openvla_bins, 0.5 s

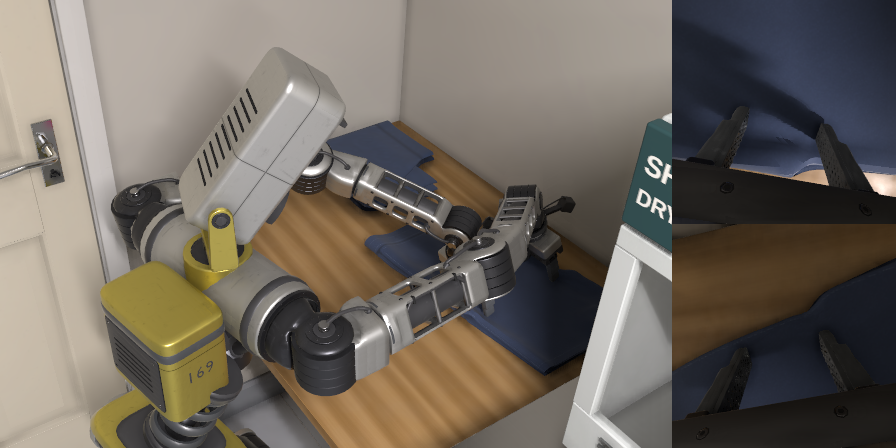R 411 83 1672, 32 59 74, 58 49 -65, 66. L 266 143 1589, 24 66 72, 58 49 -65, 66. Base. Camera 1900, 1 -80 -60

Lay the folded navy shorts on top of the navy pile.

129 130 130 128 128 128 154 129 131 131 128 128 128 153 128 128 128
